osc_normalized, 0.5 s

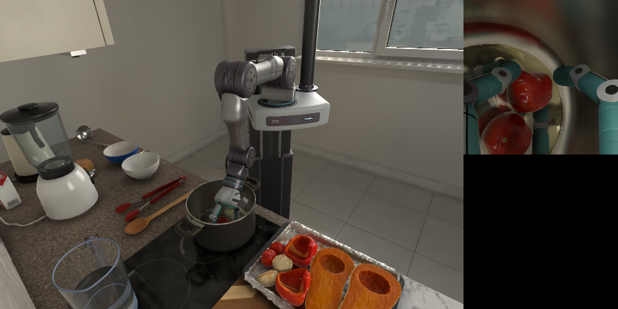R 430 -248 38, 58 -39 -71, -28 -92 28, 35, tips 0 -26 124, 17 10 121, -24 14 123. Camera 973 -212 591, -87 3 -49, 7 100 -7

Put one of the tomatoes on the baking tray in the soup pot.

[0.000, 0.000, 0.000, 0.000, 0.000, 0.000, 0.18, 0.000, -0.092, 0.015, 0.050, 0.032, 0.006, -0.099, 0.040, 0.019]
